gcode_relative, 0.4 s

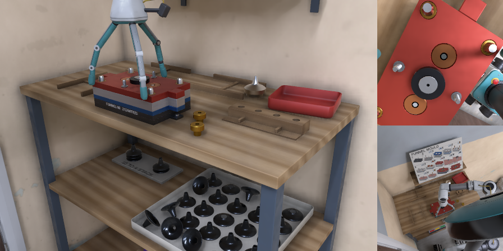R 474 12 64, -2 0 -100, -99 -13 2, 175, tips 0 -105 194, 92 53 194, -91 52 195. Base. Camera 12 -693 311, 62 68 -39, 74 -68 -2

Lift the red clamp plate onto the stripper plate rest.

G91 G1 X-0.5 Y-0.2 Z-0.1 A0.0 B0.0 C0.0 S157.0
M100 (thumb) 0.0 16.5 2.7
M100 (index) -13.1 -7.6 3.2
M100 (middle) 5.0 -2.6 0.9
